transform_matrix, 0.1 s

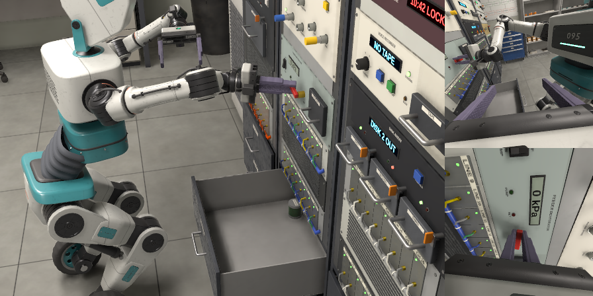R 635 -338 640, 82 -57 -7, -5 -18 98, 16. L 411 61 632, -33 -86 -38, -93 37 -2, 128. Camera -289 -1766 1471, 36 77 -53, 90 -44 -4
right matrix: 0.574 -0.047 0.817 0.635 0.800 -0.181 -0.572 -0.338 0.175 0.982 -0.066 0.640; gripper: 0.016
left matrix: -0.154 -0.930 -0.333 0.411 -0.348 0.366 -0.863 0.061 0.925 -0.017 -0.381 0.632; gripper: 0.128

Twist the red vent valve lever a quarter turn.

right matrix: 0.560 -0.099 0.823 0.634 0.748 -0.367 -0.553 -0.342 0.357 0.925 -0.131 0.653; gripper: 0.000
left matrix: -0.156 -0.930 -0.332 0.410 -0.348 0.366 -0.863 0.061 0.924 -0.019 -0.381 0.633
